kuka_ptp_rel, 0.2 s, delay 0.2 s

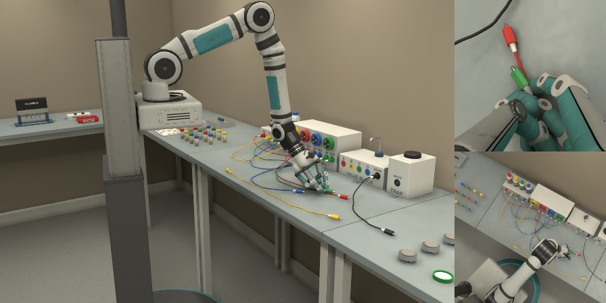R joints 1 59 112 -118 35 -12, 577 -140 15, 38 -52 -77, -45 62 -64, 19, tips 0 30 92, 13 -4 147, -4 -9 130, 7 -12 112, -14 -4 147. Torso joints 767. Base. Camera -125 -1477 578, 25 93 -27, 96 -27 -3

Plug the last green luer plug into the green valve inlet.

GRIP(24.2)
SET_middle({middle_x -1.1, middle_y -1.1, middle_z -0.8})
